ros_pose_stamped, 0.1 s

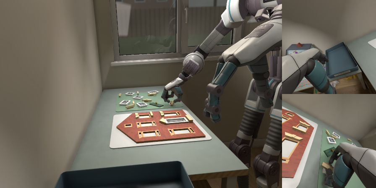R 440 -301 26, 0 -1 -100, 84 -55 0, 10, tips 25 36 133, 26 79 136, 9 55 83. L 673 483 282, 0 0 -100, -100 0 0, 119, tips 21 13 152, 30 -130 154, 6 -130 154. Base. Camera 977 780 418, -28 -92 -26, -95 30 -5
right_pose: {position: {x: 0.4401, y: -0.3009, z: 0.0257}, orientation: {x: 0.880, y: 0.475, z: -0.003, w: 0.001}}
right_gripper: {position: 0.0101}
right_thumb: {thumb_x: 0.0245, thumb_y: 0.0361, thumb_z: 0.1332}
right_index: {index_x: 0.0263, index_y: 0.0787, index_z: 0.1356}
right_middle: {middle_x: 0.0085, middle_y: 0.0546, middle_z: 0.0831}
left_pose: {position: {x: 0.6725, y: 0.4833, z: 0.2821}, orientation: {x: -0.707, y: 0.707, z: 0.000, w: 0.000}}
left_gripper: {position: 0.1190}
left_thumb: {thumb_x: 0.0214, thumb_y: 0.0135, thumb_z: 0.1519}
left_index: {index_x: 0.0300, index_y: -0.1296, index_z: 0.1536}
left_middle: {middle_x: 0.0058, middle_y: -0.1301, middle_z: 0.1545}
base: {forward: 0.0000, left: 0.0000, turn_left: 0.000}

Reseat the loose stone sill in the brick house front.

right_pose: {position: {x: 0.4401, y: -0.3009, z: 0.0287}, orientation: {x: 0.880, y: 0.475, z: -0.003, w: 0.001}}
right_gripper: {position: 0.0151}
right_thumb: {thumb_x: 0.0246, thumb_y: 0.0329, thumb_z: 0.1333}
right_index: {index_x: 0.0255, index_y: 0.0821, index_z: 0.1356}
right_middle: {middle_x: 0.0085, middle_y: 0.0546, middle_z: 0.0901}
left_pose: {position: {x: 0.6726, y: 0.4833, z: 0.2819}, orientation: {x: -0.707, y: 0.707, z: 0.000, w: 0.000}}
base: {forward: 0.0001, left: -0.0001, turn_left: 0.000}
